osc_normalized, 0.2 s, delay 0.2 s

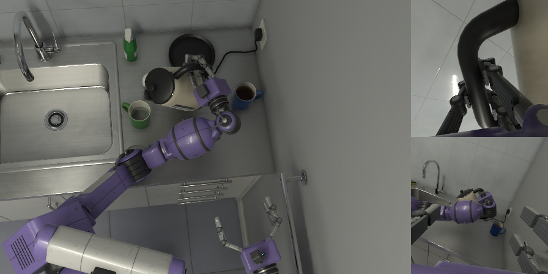R 461 -147 384, 53 84 -11, 85 -53 8, 128. L 786 264 263, 44 90 -1, -65 30 -70, 11. Camera 181 -110 1621, 29 13 -95, 61 -78 8

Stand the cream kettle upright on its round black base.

[0.000, 0.000, 0.000, 0.000, 0.000, 0.000, -1.00, 0.062, -0.032, -0.006, 0.099, 0.192, 0.005, 1.00]
